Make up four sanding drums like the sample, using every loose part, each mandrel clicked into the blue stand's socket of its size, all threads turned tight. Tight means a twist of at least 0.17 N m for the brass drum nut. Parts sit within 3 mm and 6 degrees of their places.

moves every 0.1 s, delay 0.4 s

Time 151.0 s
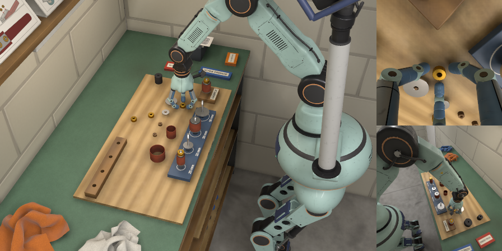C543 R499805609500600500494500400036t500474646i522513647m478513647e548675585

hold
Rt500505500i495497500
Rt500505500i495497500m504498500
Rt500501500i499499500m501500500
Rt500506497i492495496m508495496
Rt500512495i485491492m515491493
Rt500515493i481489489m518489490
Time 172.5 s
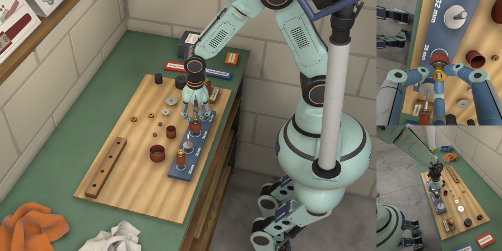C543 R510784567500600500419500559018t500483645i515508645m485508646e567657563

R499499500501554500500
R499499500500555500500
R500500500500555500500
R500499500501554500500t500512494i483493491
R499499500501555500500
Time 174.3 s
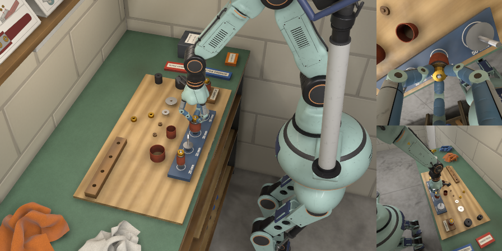C543 R510784567500600500599500516020t500482646i515509646m484509647e567656563

Ri502501501
R500500500500488500500
R500500500500466500500
R500500500500450500500t500499500
R500500500499446500500
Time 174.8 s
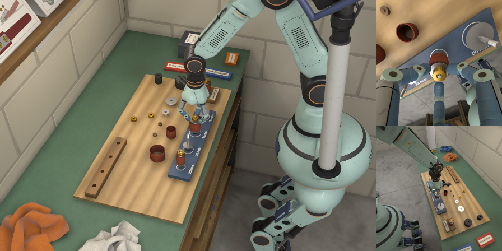C543 R510784567500600500599500516033t500476646i520512646m478513647e567656563

R500500501499445500500
R500500501500445500500
R500500500500445500500
R500500499499446500500
R500500500499445500500
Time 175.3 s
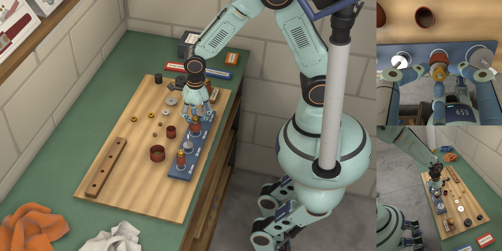C543 R510784567500600500569500572035t500475646i522513647m478513647e567656563

R500500501499444500500
R500500500500446500500
R500500500500445500500
R500500500499446500500
R500500500499446499500
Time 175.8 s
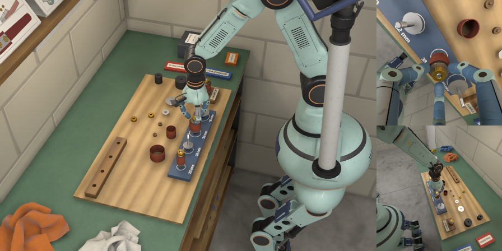C543 R510784567500600500473500596035t500474646i522513647m478513647e567656563

R500500500500446500500
R500500500500446500500
R500500500500446500500
R499500500499446500500
R500500500499445500500
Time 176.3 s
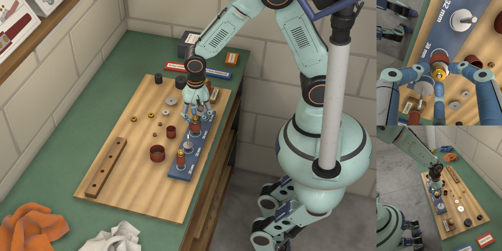C543 R510784568500600500403500526035t500474646i522513647m478513647e567656563

R500500500500445500500
R500500500500446500500
R500500500500445500500
R500500500500445500500
R500500500500446500500
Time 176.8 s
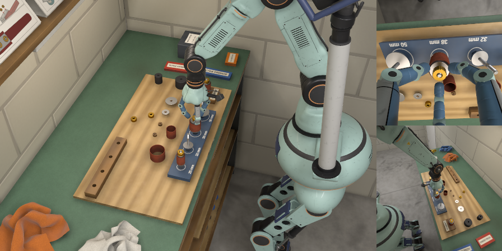C543 R510784568500600500429499430035t500474646i522513647m478513647e567656563

R500500500500445500500
R500500500499445500500
R500500500499457500500
R500500500500480500500
hold
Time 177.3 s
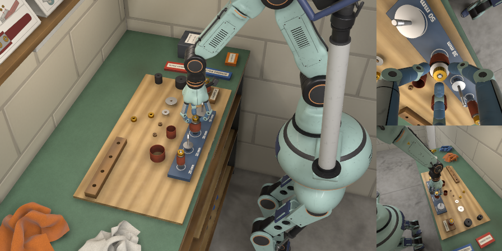C543 R510784568500600500523500403035t500474646i522513647m478513647e567656563

hold
hold
Rt500504500i495497500m504497500
hold
Rt500504500i495497500m504498500
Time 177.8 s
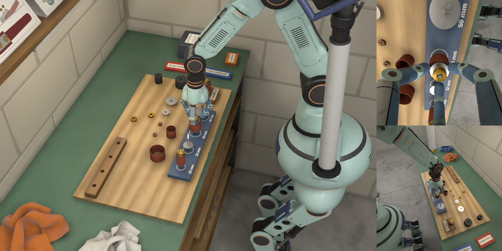C543 R510784567500600500574500433035t500474646i522513647m478513647e567656563

Rt500504501i497498500m505498500
Rt500504501m504498500
Rt500501499i496497498m503498498
Rt500504497i490494495m508496496
Rt500501500i498499500m502499500
R500500500500512500500t500503500i496498498m504498499
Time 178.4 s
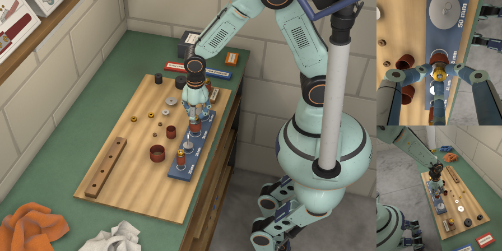C543 R510784567500600500574500433024t500479647i517510647m482510647e567656563

R500500500500534500500t500508497i489494494m510494495
R500501500501550500500t500512494i482491490m516490490
R500500500501554500500t500509496i486493493m513492493
R500500500500555500500t500508497i487494494m511493494
R500500500500555500500i487495494
R500500500500555500500t500508497
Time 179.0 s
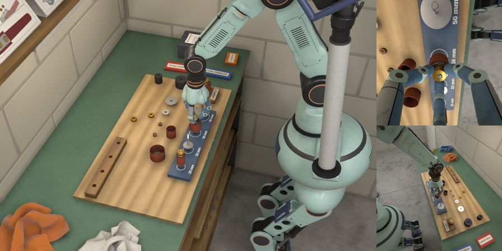C543 R510784567500600500556500417020t500483646i516508647m484509647e567656563

R499500500501555500500t500507497i488496495m510494495
R499500500501555500500m509494496
R500500500500555500500t500506497i489497495m508495496
R500500500500556500500
R499500500500555500500i490497496m508495496
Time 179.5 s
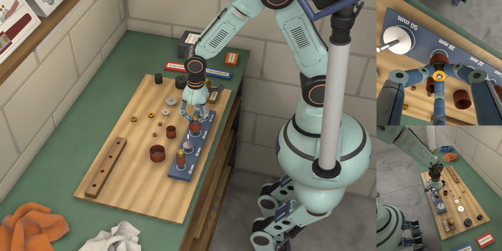C543 R510785567500600500458500409019t500483646i516508646m485509646e567656563

R499500500501555500500
R500500501501555500500i489496495m509495495
R500500501500555500500
R500500501500554500500t500507497i488496495m510495495
R500500500501555500500
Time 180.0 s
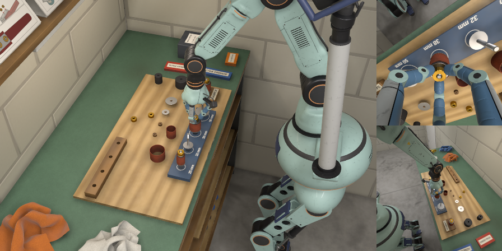C543 R510785567500600500400500491019t500482646i515508646m485509646e567657563

R500500500501555500500t500508496i487496494m510494495
R500500501501554500500
R500500501501554500500
R500500500501555500500t500509496m511494494
R500500500501555500500t500510496i486496494m513494494
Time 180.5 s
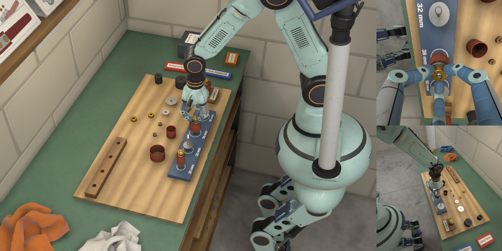C543 R510785567500600500441500581019t500482646i515508646m485509646e567657563

R500500500501556500500i485495493m514493493
R500500500500555501500
R500500501500555501500i486495494m513493494
R500500501501555500500
R500500500501543499500t500508496i488496494m512494494
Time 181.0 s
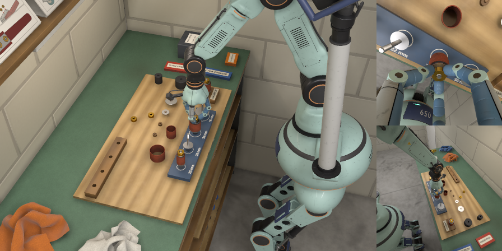C543 R510785567500600500540500592019t500483646i515508646m484508646e567657563

R500500500500521500500t500507497i489497495m511495495
Rt500505498i491498496m508496496
hold
Rt500504498i493499497m507497497
Rt500502499i496499499m503498499
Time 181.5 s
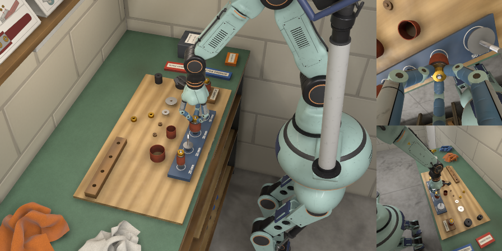C543 R510785567500600500598500520019t500483646i515508646m484509646e567657563

Rt500501500i500499500m501500500
Rt500498500i502501500m498501500
Rt500496500i503502500m497502500
Rt500493500i506504500m495503500
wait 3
R500500500500488500500
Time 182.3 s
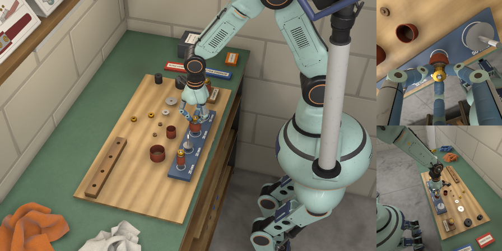C543 R510785567500600500599500515024t500480646i517510647m482510647e567657563

R500500500500466500500
R500500500500450500500
R500500500499445500500
R500500500499445500500
R500500500500445500500
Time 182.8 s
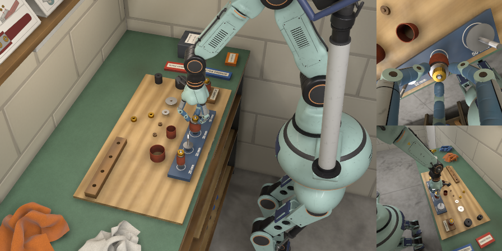C543 R510785568500600500598500522035t500475646i522513647m478513647e567657563

R500500500500444500500
R500500500499445500500
R500500500499445500500
R500500500500446500500
R500500500500444500500
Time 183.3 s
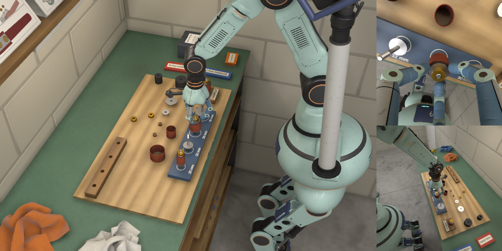C543 R510785567500600500534500594035t500475646i522513647m478513647e567657563

R500500500499445500500
R500500500499444499500
R500500500500445500500
R500500500500444500500
R500500500500444500500
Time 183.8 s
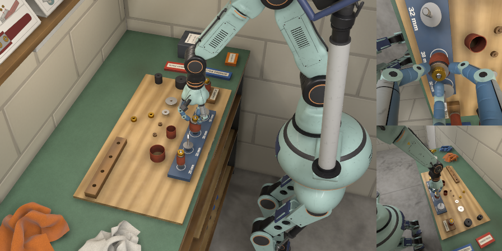C543 R510785567500600500437500577035t500475646i522513647m478513647e567657563

R500500500499446500500
R500500500499445500500
R500500500500445500500
R500500500500446500500
R500500500500444500500
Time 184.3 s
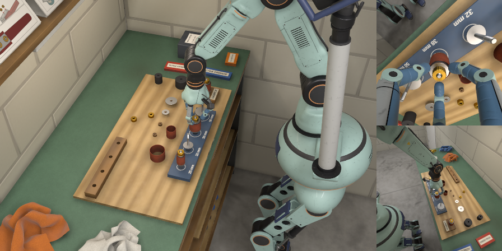C543 R510785567500600500401500483035t500475646i522513647m478513647e567657563

R500500500500445500500
R500500500500444500500
R500500500500444500500
R500500500500445500500
R500500500499445499500
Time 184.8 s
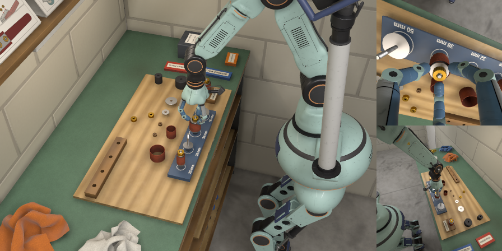C543 R510785567500600500464500407035t500475646i522513647m478513647e567657563

R500500500499445499500
R500500500500445500500
R500499500500458501500
R500499500500480500500
hold
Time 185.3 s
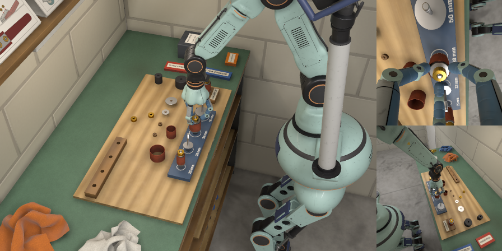C543 R510785567500600500563500422035t500475646i522513647m478513647e567657563

hold
Rt500505500i495497500m505497500
hold
Rt500505500i495497500m505497500
Rt500505500i495497500m505497500
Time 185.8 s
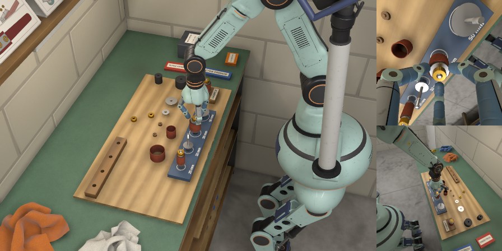C543 R510784567500600500596500472035t500475646i522513647m478513647e567657563

Rt500503500i498499499m502499499
Rt500505498i492495496m509495496
Rt500511494i484491490m517490490
Rt500515492i479488487m521488487
R500500500500503500500t500515492i479488487m522488486
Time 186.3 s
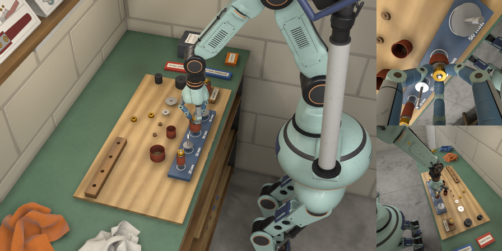C543 R510784567500600500596500471023t500481647i517510647m483510647e567657563

R500500500500521500500t500517491i477487485m524487484
R500499500500540500500t500517490i476487484m524486483
R500499501500549500500t500518490i475487483
R500500500501550500500m524485483
R500499500501550500500t500518490i474486482m526485482
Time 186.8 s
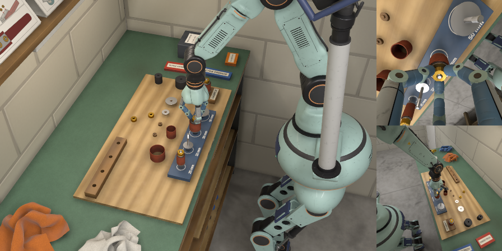C543 R510785567500600500594500465018t500484645i515508646m485509646e567657563

R500499500501551500500
R500499500500551500500t500519489i473485482
R500499500500551501500
R500499500501551500500
R499499500501550500500m526484482
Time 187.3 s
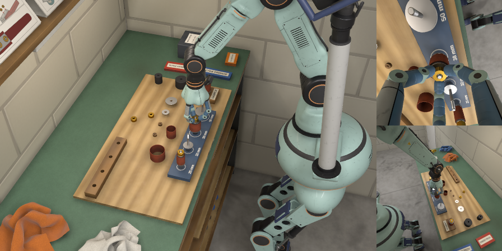C543 R510785567500600500530500405017t500484645i515508646m485509646e567657563

R499499500501551500500
R500499500500550500500
R500499500500550500500
R500499500501551500500i473487482m525485483
R500499500501550500500
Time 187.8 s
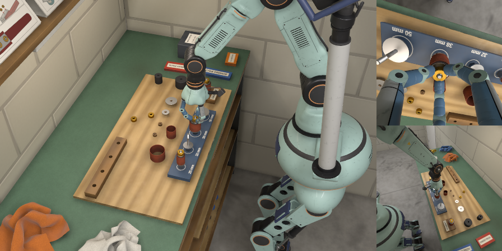C543 R510785567500600500439500421017t500484645i515508646m486508646e567657563

R499499500500550500500
R499499501500551500500
R500499500501550500500
R500499500501552500500
R499499500501552500500
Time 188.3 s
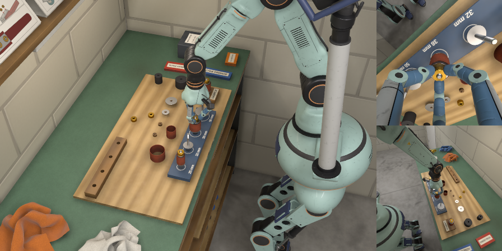C543 R510785567500600500400500504017t500483645i515508646m486508646e567657563

R499499500501551500500
R499499500500546501500i472491483m522481483
R499499500500530501500i471493483m520479483
R499499501500511500500
Ri471496483m518477483
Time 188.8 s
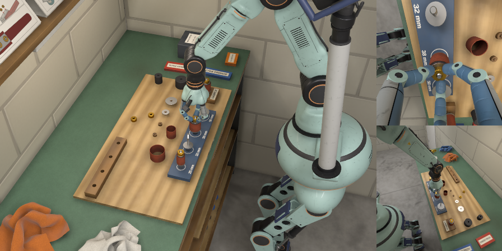C543 R510785567501600500445500583017t500483645i516505645m488511646e567657563

hold
Rt500515492i478493488m517485488
Rt500505498i492499497m505494497
Rt500499500i501500500m499501500
Rt500497500i503502500m497502500
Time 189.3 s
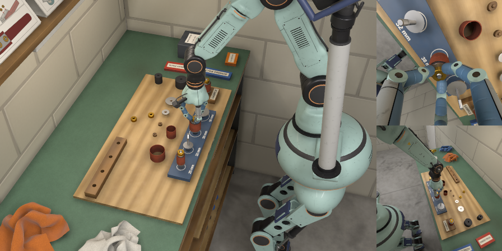C543 R510785567500600500478500598017t500483645i516504645m488512646e567657563

Rt500496500i504503500m496502500
R500500500t500494500i505506500m493502500
Rt500494501i503506501m493500501
Rt500498501i502505501
R500500500500496500500i500503501m497499500
R500500500500478500500
R500500500500462500500i500501500
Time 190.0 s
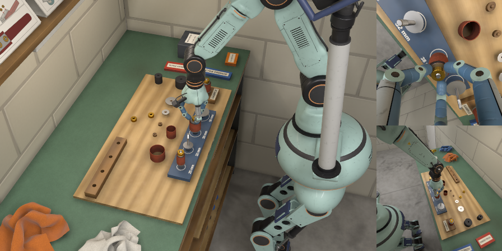C543 R510785568500600500478500598028t500477646i521507646m483514646e567657563

R500500500500471500500t500499500i500501500
R500499500500489500500
hold
R500500500
Rt500506500i496498500m504497500
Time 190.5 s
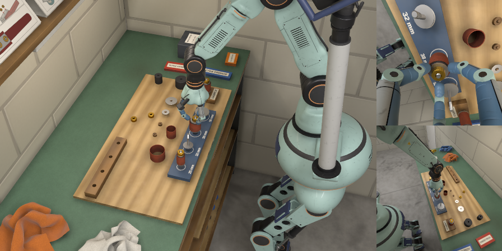C543 R510785567500600500450500586034t500475647i522512647m478513646e567657563

Rm508495500
Rt500506500i496497500m504497500
Rt500506500i496497500m504497500
Rt500501500i496497500m503498500
Rt500506497i494497497m506496497
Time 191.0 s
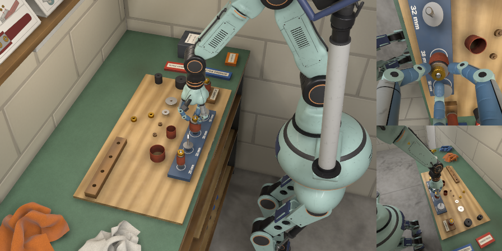C543 R510785567500600500441500581030t500477647i520512647m480512646e567657563

Rt500515492i484491490m517490490
Rt500521489i478488485m523487484
R500500500500504500500t500519490i480488487m521488486
R500499500500523500500t500513493i486492492m515491491
R500499500500538500500t500514493i486491491m515490491
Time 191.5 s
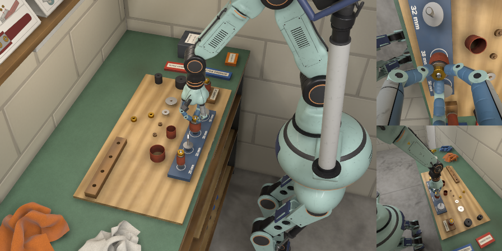C543 R510785567500600500441500581020t500481647i515508646m485509646e567657563

R500499500500528500500i484492491m515488490
R500499500500512500500i482494491m514485490
R499499500t500517491i479494488m516483488
Rt500519490i476493486m517481486
R499499500500503500500t500521489i474492484m519479484
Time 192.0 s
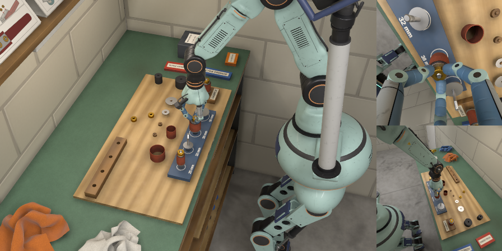C543 R510785567500600500473500596018t500483646i516505645m488511645e567657563

R499499500501520500500
R500499500501534500500t500520489i474493485
R500499500500526501500m519478484
hold
hold
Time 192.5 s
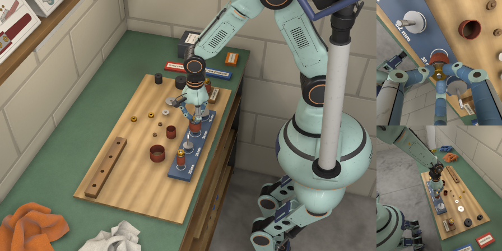C543 R510785567501600500484500599017t500483646i516505645m488511645e567657563

Ri474495485m518477483
hold
Rm517476483
Rt500510495i487496494m511489493
Rt500501500i500499500m501500500
Rt500498500i502501500m498501500
Rt500496500i503503500m496501500
Rt500490500i508507500m490503500
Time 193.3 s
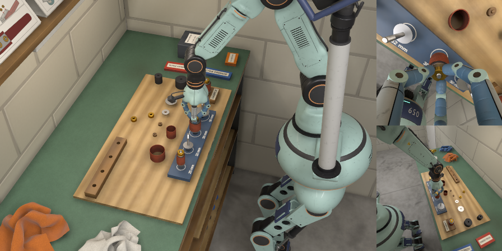C543 R510785567500600500513500599018t500483646i516505645m488511645e567657563

Rt500480500i516512501m478508500
R500500500t500484500i514511501m482507501
Rm489504501
Rm497501500
hold
Ri500501500
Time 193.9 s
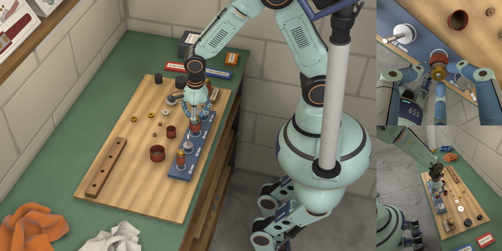C543 R510785567500600500514500599041t500470647i525512646m477516646e567656563

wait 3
R500493501
R499481503
R498479515
R494485535
R491496549
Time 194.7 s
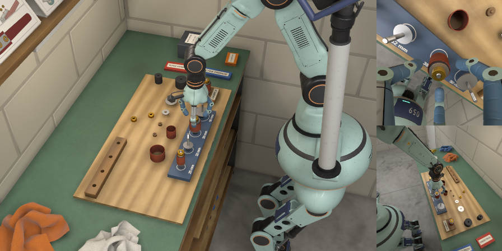C543 R510785567500600500514500599062t500461646i534519647m467520646e567656563

R490504554
R490509553
R491512554
R491513554
R490513553
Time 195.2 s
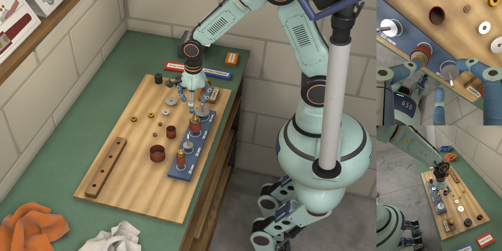C543 R507777581500600499514501599062t500461646i534519647m467520646e570655567

R490513553
R490513553
R491512552
R492512549
R493510541
